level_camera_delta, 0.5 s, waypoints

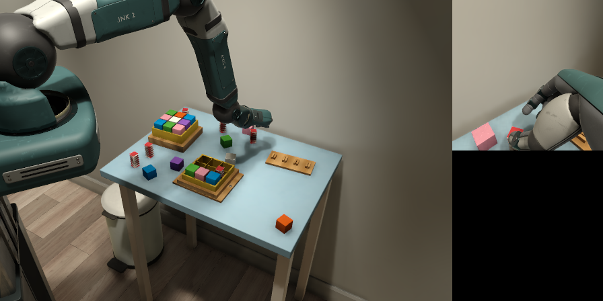R 108 662 1062, -7 75 66, 100 0 10, 17, tips 15 24 124, 15 70 125, 6 43 74. Base. Camera 743, 1 59 81, 100 -2 0

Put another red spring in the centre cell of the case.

R499534510501500500501t500500500i500500500m499500499 B500500500
